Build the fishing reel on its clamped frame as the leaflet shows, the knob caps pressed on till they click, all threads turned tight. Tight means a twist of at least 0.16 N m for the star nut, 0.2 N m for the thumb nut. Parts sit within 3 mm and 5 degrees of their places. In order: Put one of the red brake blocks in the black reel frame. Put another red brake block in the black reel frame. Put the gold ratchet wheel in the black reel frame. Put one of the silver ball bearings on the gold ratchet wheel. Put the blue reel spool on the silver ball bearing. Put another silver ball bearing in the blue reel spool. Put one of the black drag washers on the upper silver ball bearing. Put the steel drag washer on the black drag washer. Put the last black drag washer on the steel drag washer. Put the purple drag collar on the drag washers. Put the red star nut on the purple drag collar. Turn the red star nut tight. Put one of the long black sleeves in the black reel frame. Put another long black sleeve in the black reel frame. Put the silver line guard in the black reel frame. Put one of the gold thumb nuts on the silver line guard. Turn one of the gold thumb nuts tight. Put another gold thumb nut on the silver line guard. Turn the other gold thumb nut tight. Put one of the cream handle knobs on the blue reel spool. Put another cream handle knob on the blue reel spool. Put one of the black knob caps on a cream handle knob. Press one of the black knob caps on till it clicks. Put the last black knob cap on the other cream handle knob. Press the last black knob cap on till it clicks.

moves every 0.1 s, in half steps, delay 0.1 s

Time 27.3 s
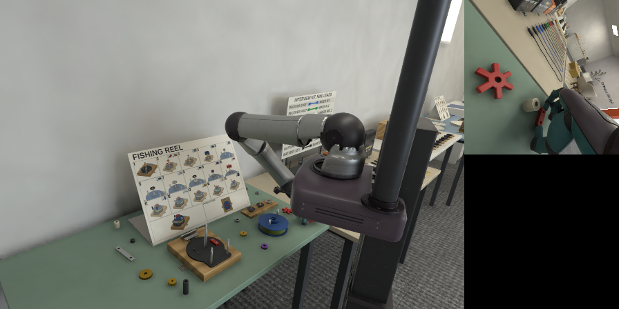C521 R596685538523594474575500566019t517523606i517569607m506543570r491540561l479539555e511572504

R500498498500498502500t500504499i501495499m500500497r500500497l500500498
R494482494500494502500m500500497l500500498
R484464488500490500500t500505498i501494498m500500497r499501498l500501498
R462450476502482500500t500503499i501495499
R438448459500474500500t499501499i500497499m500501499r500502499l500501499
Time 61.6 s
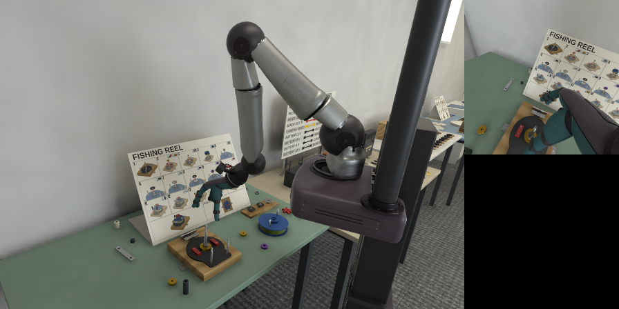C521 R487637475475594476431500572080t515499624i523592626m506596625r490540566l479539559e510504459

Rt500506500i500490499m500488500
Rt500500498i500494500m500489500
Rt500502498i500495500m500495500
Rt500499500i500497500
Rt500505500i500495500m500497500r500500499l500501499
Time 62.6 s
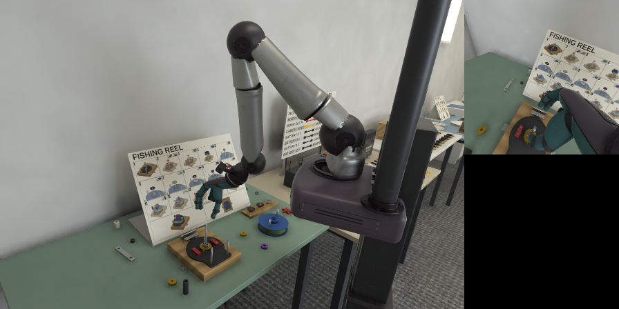C521 R487637475475594476430500572057t515510625i523582625m506582625r490540566l479539560e510504458

R515522584522486502500t500501500m500501500e474544536
R529530614528478500500e467560550
R549538633534470496500
R574544643536464492500
R600550641536458490500e475606598
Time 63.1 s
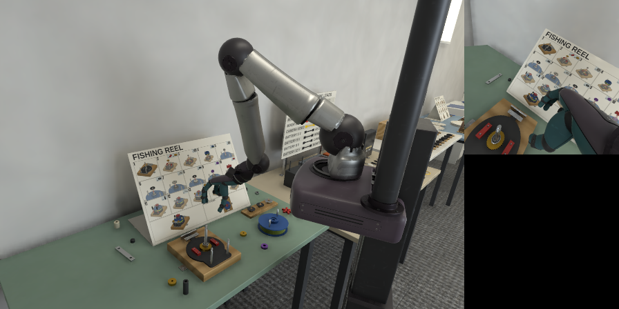C521 R493643497478597491420487559056t515511625i523582625m506583625r490540566l479539560e505514467

R625552631532452486500e485616604
R647552610526448482500e499622606
R661546584518448482500e513622604
R667540556510450482500e523614596
R662532532502456482500e533608584
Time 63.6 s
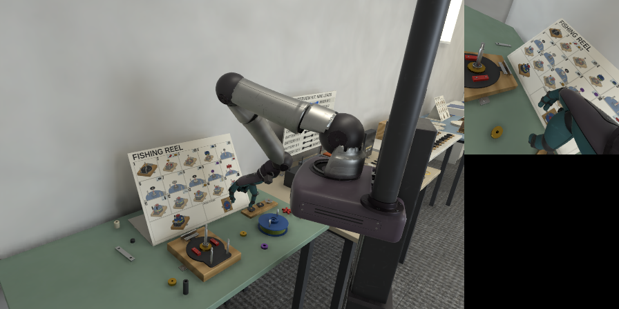C521 R523655523490599506403489522056t515511625i523582625m506583625r490540566l479539560e503538490

R646522514496462484500e533590568
R622514501492470488500e533576554
R592508495490478490500i500501500e526558536
R558504493492486494500
R528500494
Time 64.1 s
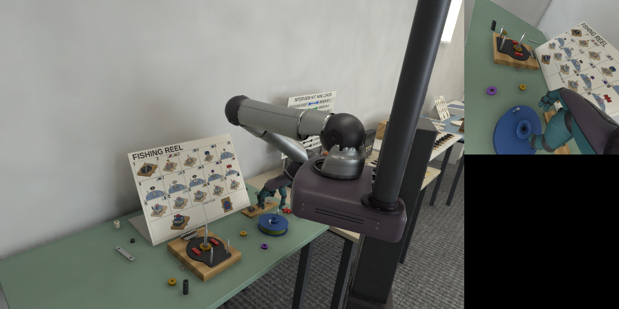C521 R552659525499600500400499496057t515511625i524582625m506583625r490540566l479539560e511560506

hold
hold
R502500498
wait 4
R500500498
hold
hold
hold
R502498498
hold
hold
hold
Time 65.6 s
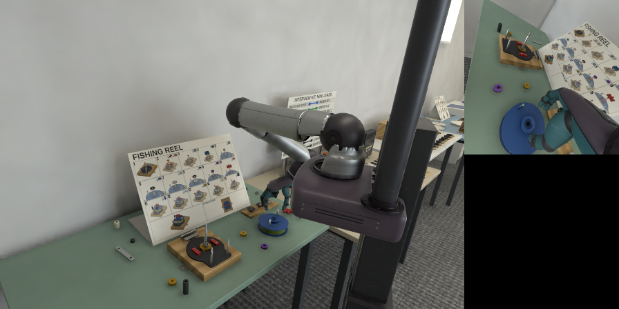C521 R553659524500600500400500495057t515511625i524582625m506583625r490540566l479539560e511560506

hold
R500520498
R500540498502500500500
R500556498
R500558500
R502552500
R502540498
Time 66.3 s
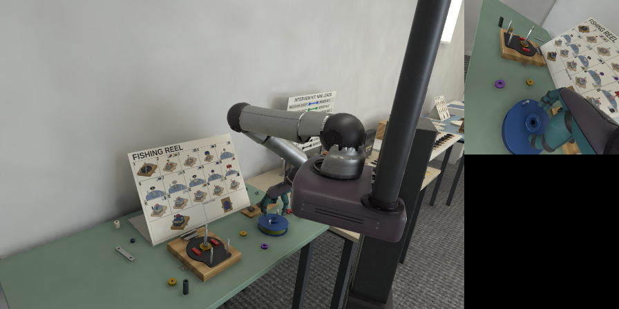C521 R553667524500600500400500495057t515511625i524582625m506583625r490540566l479539560e513565508

R502522498
hold
hold
hold
Rt500505500i500495500m500495500
R500500500
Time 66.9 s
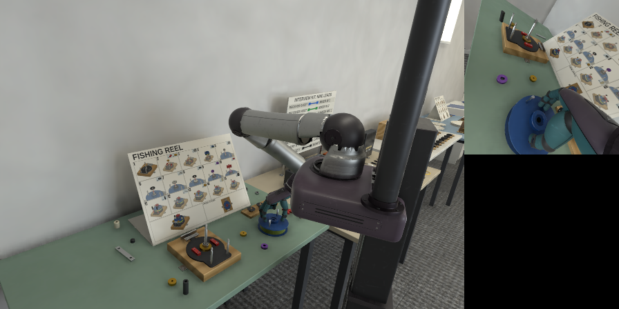C521 R553673524500600500400500495056t515511625i524582625m506582625r490540566l479539560e514569508

Rt500505500i500495500m500495500
Rt500504500i500495500m500495500
Rt500504500i500495500m500495500
Rt500504500i500495500m500495500
Rt500504500i500495500m500495500
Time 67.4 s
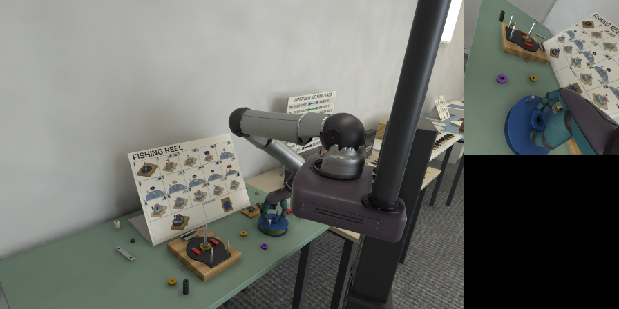C521 R553673524500600501400500495041t515518625i523573625m506574625r490540566l479539560e514569508

Rt500505500i500495500m500495500
Rt500505500i500498500m500495500
Rt500505499i500498499m500498499r500500499
Rt501513497i499494499m500495498r500500497l500500498
Rt501521495i499490498m500491497l501500497
Rt502522495i499490498m500490497r500500497
Rt502522494i499488497m499489496r500500497l501501497
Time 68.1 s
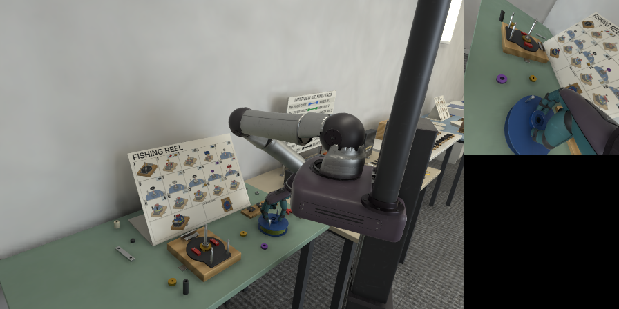C521 R553673524500600501400500495033t515522624i524570625m506570625r490540564l479539558e514569508

Rt502522494r500500497
R502496498r500500497l500500498
R500478498500502500500r500500497l500500498e492492492
R498456496500504500500
R490430490500506500500r500501497l500501498
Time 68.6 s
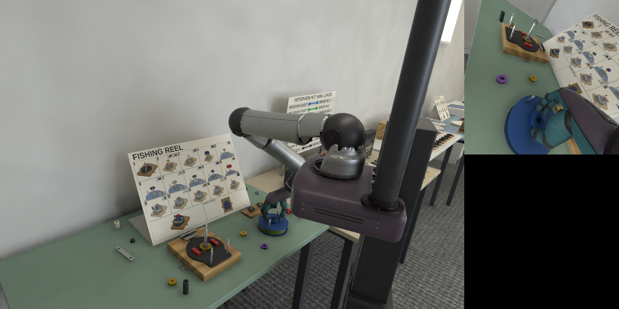C521 R553672524500600500400500495032t515522624i524569625m506569625r491540560l479539554e514569508

R480414482500508500500
R462406470500510500500
R444410455500512500500r499501499l500501499e453410427
R429420441500512500500
R419434433500512500500
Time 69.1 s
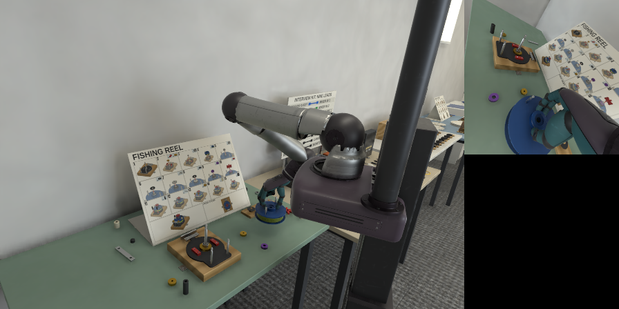C521 R546654520500600501400500502032t515522624i524569625m506569625r490541557l479541552e507553500

R413448429498512500500i498488497r500502499l500501499
R409458427498514500500e471412376
R407464427498514500500e481416368
R407466427500512500500e494416362
R407468425500512502500e507416364
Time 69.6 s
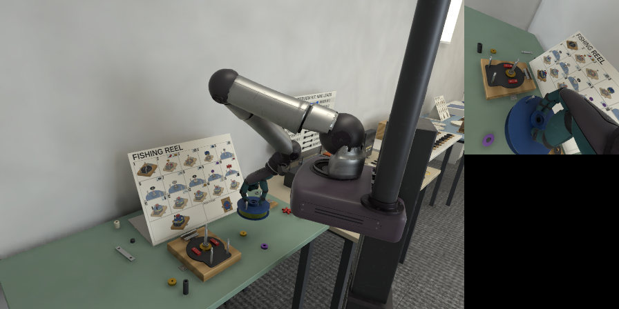C521 R527643505501600500401501512032t515522624i524569625m505569625r490543556l478542551e498533474

R407468425500512502500e521414364
R407468425500512500500
R407470427500512500500
R409472429500512500500
R415476433500512502500
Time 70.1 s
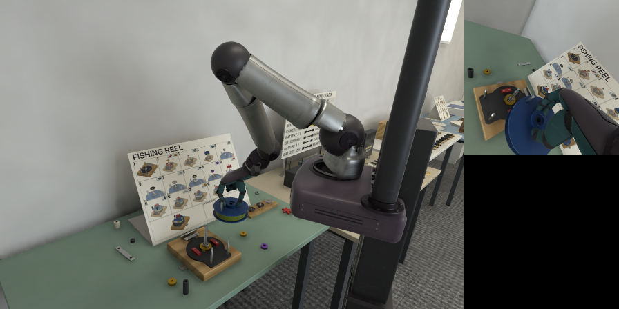C521 R505637489501600500402501521032t515522624i524569625m505569625r490543556l478542551e503514445

R425484441500512502500e543462422
R437494449500510500500
R454508465500506500500
R474518480
R490516494
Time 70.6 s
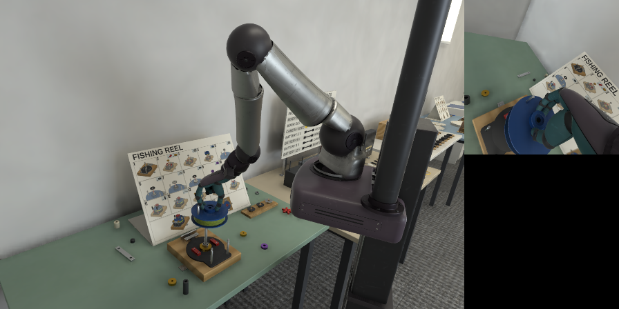C521 R488635475500600500404500529032t515522624i524569625m505569625r490543556l478542551e510507428

R498508498
hold
hold
hold
hold
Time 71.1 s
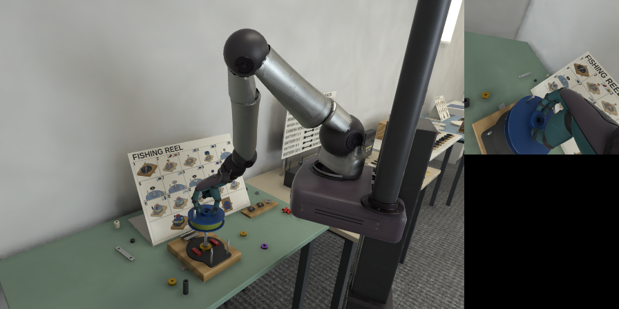C521 R487637475500600500404500529032t515522624i524569625m505569625r490543556l478542551e509509427

hold
R504496502
R504496504
hold
hold
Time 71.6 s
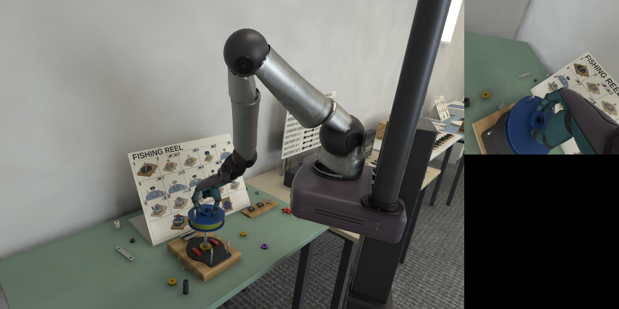C521 R487637475500600500404500529032t515522624i524569625m505569625r490543556l478542551e509509428

hold
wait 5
R502500500
R502502500500498500500
R502508500
R502510500
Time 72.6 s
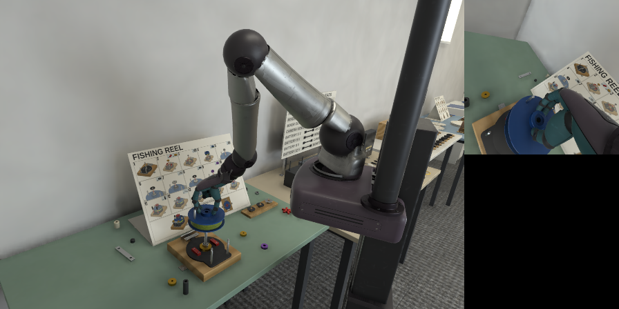C521 R487637475500600500404500529032t515522624i524569625m505569625r490543556l478542551e509510428

R502512500
R502512502
R504512502
R504510502
R504510500
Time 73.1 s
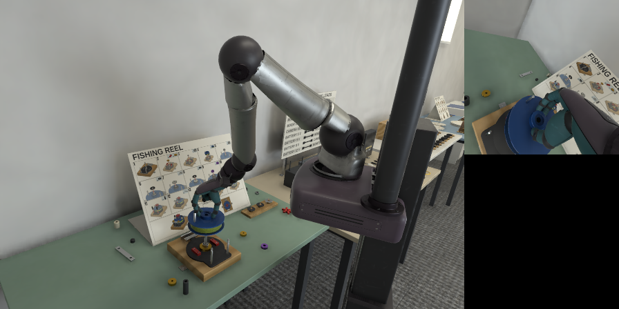C521 R487640475500600500404500529032t515522624i524569625m505569625r490543556l478542551e507512428

R502512500
R502512500
R502512502i497487497m501489497
R504512502
R504512502
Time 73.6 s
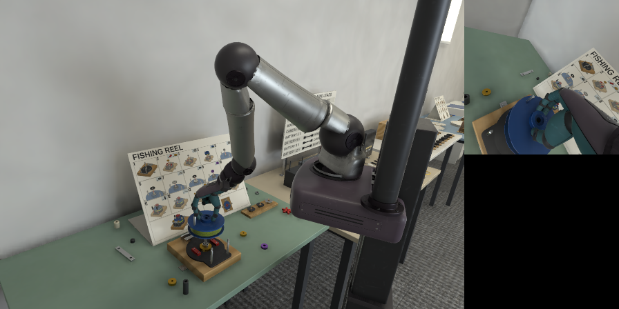C521 R487644475500600500404500528033t515522624i523569626m506569625r490543556l478542551e505516427

R502510500
R502510500e494520490
R502512502e492520490
R502512502e492520494
R502512502e492516498
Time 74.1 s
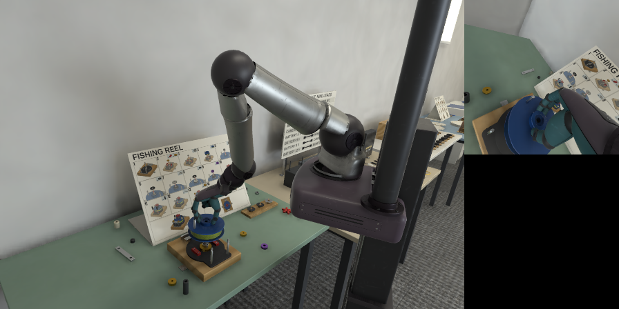C521 R487647475500600500404500528033t515522624i523569626m507569626r490543556l478542551e503521426

R504512500e492514500
R504510500
R504510500
R502512502
R502512502
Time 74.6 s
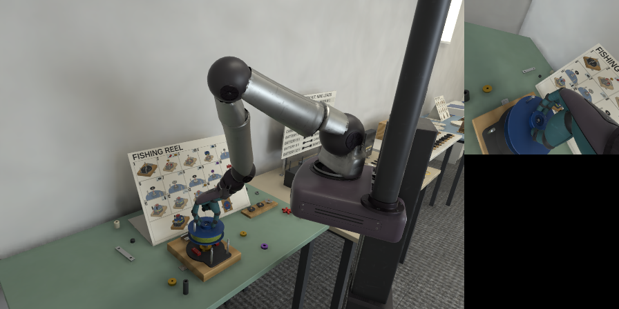C521 R487650475500600500404500529033t515522624i523569626m507569626r490543556l478542551e501524426

R502512500
R504512500
R504512500
R502510502
R502510502
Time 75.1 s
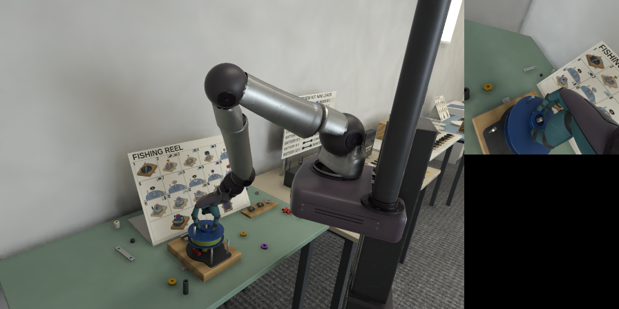C521 R487653475500600500404500528033t515522624i523569626m507569626r490543556l478542551e500527426

R502512502
R504512502
R504512500
R502510500
R502512500
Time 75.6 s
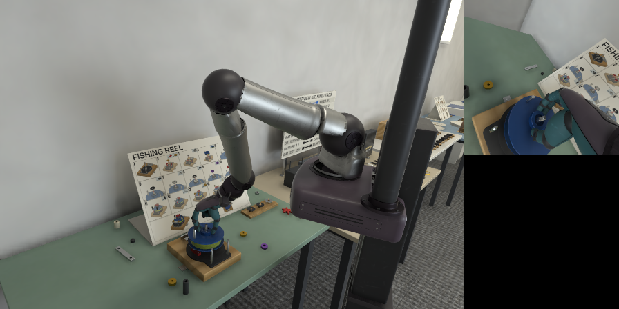C521 R487656475500600500404500529033t515522624i523569626m507569626r490543556l478542551e498531427

R502512500
R504512502
R504510502
R502510502
R502508500
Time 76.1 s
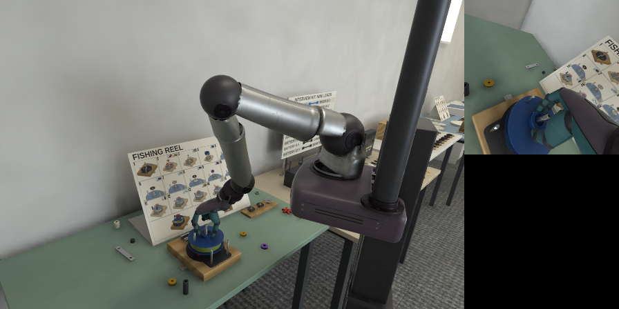C521 R487659475500600500404500528033t515522624i523569626m507569626r490543556l478542551e497534427

hold
hold
hold
R504500502t501511498i500494499m500494498
R504500500t500499500i500499500m500499500
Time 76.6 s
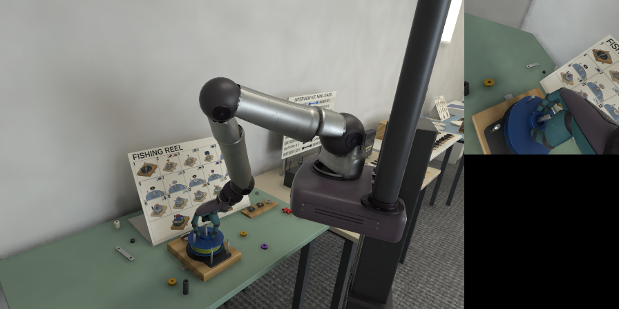C521 R487660475500600500404500528033t515522624i523570626m507569626r490543556l478542551e497535427

Rt500498500i500502500m500502500
R504500500t500497500i499504500m500505500
Rt500493500i500509500m500510500r500499502l500499501
Rt500495500i500509500r500496504l501497503
Ri501508500r500499505l500498504
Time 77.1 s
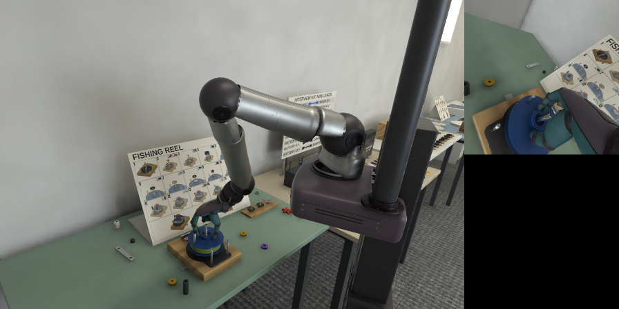C521 R487660475500600500404500528046t515515625i523576626m507577626r490542557l478541551e497535427

R504496502t500501500i501503500r500499503l501498504
R504478502i501499500r500501504l501500505e508482492
R504456502m499500500r500500504
R502436500i500498500
R502426500m500499500r500500502l500500502
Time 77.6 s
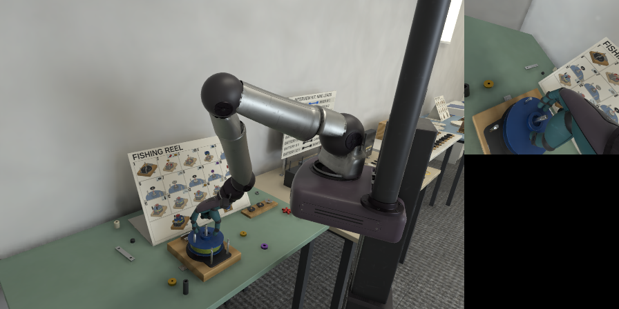C521 R487656475500600500404500529049t515515625i524579626m506580626r490541564l479539558e498532426

R502430500
R502440502r500499501
R504462500r500499501
hold
hold
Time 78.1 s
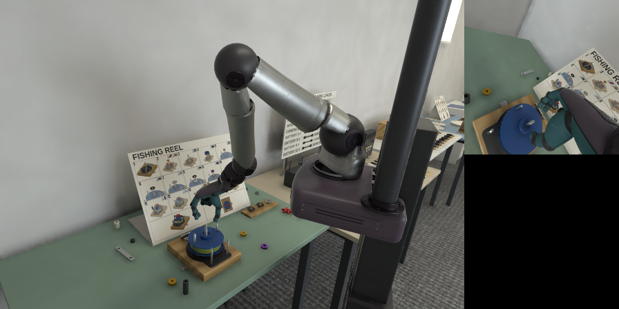C521 R487643475500600500404500529049t515515625i524579626m506579626r490540566l479539560e505516427

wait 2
Rt500497500i499504500m500495498
Rt500489501i497513501m499479487
Rt500479500i495521500m499467468
Rt500477498i494521497m500474459
Rt500484498i495512497m501487469
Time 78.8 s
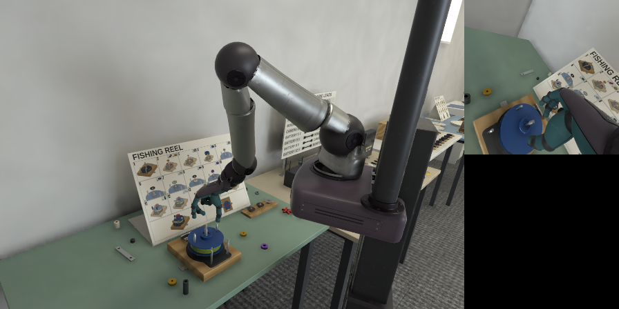C521 R487643475500600500404500529059t515500625i520598626m505549601r490540566l479539560e505516427

Ri497504498m501498483
Rm500500492
R502498502i499502499
hold
hold
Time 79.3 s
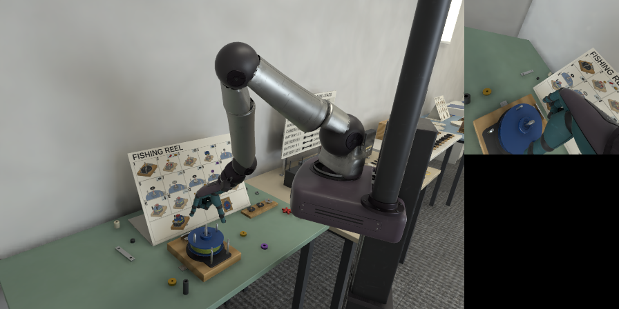C521 R487643475500600500404500528070t515488623i515602625m506544575r490540566l479539560e505516427

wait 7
R522504518498504500500t500515501i500488500
R542508536496506502500t500516500e478524530
R563514559494508502500t500514497i500490498e465540556
R577518573494510502500t500509491i500489485e459550578
R587520581492512504500t501511484i501488483e457558602
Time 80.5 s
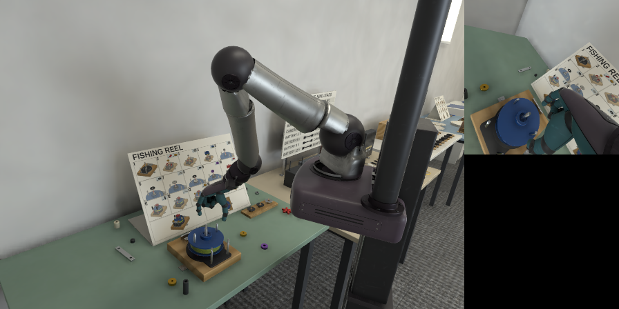C521 R494645481500600498405500532046t516506622i515588624m506544575r490540566l479539560e500521436

R591520585492512504500t500510486i501490486e463566618
R593522585492512504500t500511491i501492495e471570626
R593522587492512504500t499502500i500499499m500500499l500500499e483570634
R589522591492512504500t500503499i500497500m501500500l500499500e496568638
R585522595492512504500i500497499l500500499e510562640
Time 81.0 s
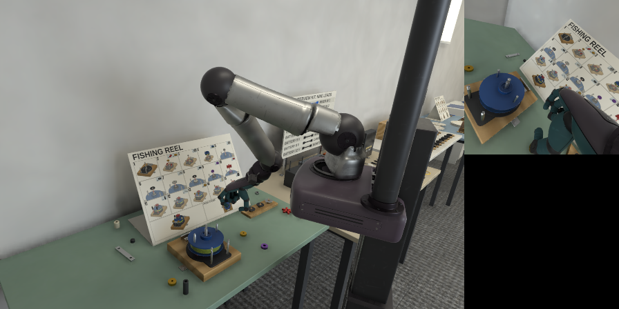C521 R512649498497600493408500540025t516519607i516573607m506544574r490540566l479539560e495533458

R577522601492514504500t501507497i501492498m500500497r500500497l500500498e521560630
R571520607492514504500t500500499i500499500m499500500r499500500l501500500e531554622
R561520611492512504500t501504499i501496499m500500499r500500499l501500500e537544612
R553520615492512504500t500499501i499503501m500500502r500500502l500500501e543536604
R543520616492512504500m500500501l500500501e547534595
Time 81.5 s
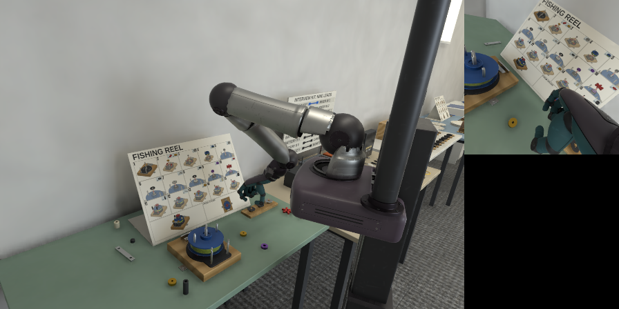C521 R529654523492599486413500549017t517524605i517568606m506544573r490540565l479539559e502548491

R535518620492514504500e549528585
R525516620494512506500e549528575
R519516622494512506500
R515516622494512506500
R513514624494514504500
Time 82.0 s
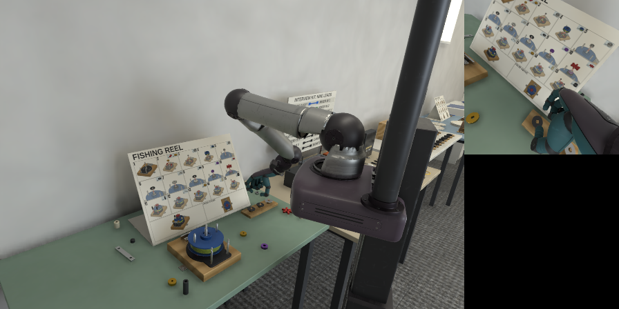C521 R536659549487597481418500557020t516522606i517571607m506544574r490540566l479539560e514554509

R513516624496514504500e555530557
R513516624496514504500
R513520622496514506500
R513524620496512506500
R511532614496512506500
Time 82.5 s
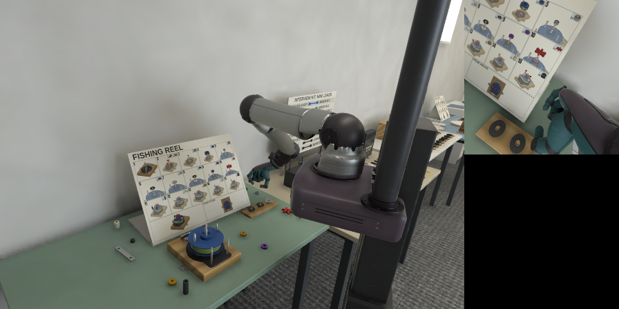C521 R538663577481596477424501565020t516522606i517571607m506544574r490540566l479539560e528562522

R509540602496512506500
R507550582496512506500
R505554558498510506500
R504552534500508504500
R502544514
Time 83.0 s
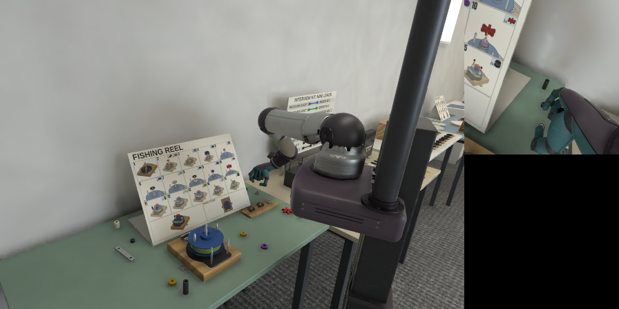C521 R540672596476594475429501570021t516522606i517571607m506544574r490540566l479539560e542573528

R500528502
hold
hold
hold
hold
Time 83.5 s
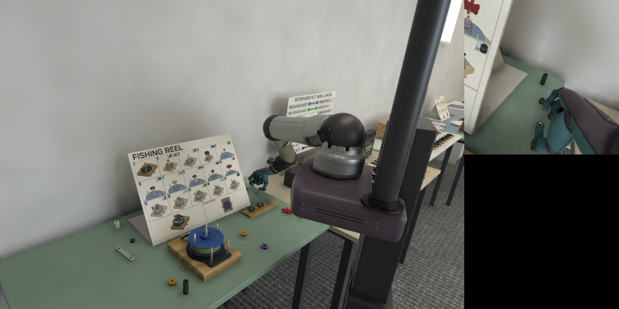C521 R540678598475594476430500572021t516522606i517571607m506544574r490540566l479539560e546578529

hold
hold
R500496494
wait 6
R506502496
R512508496
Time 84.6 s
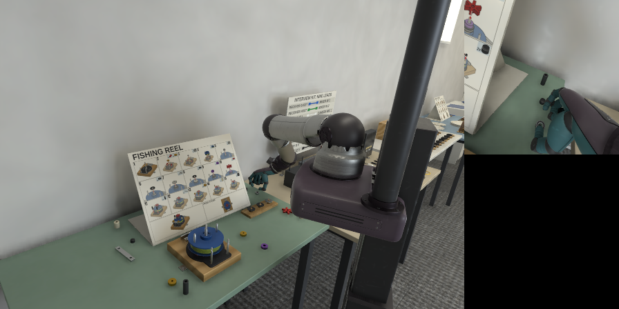C521 R540678598475594476430500572021t516522606i517571607m506544574r490540566l479539560e546577529

R512516496
R508524496
R504526496
R502526496
R500516498
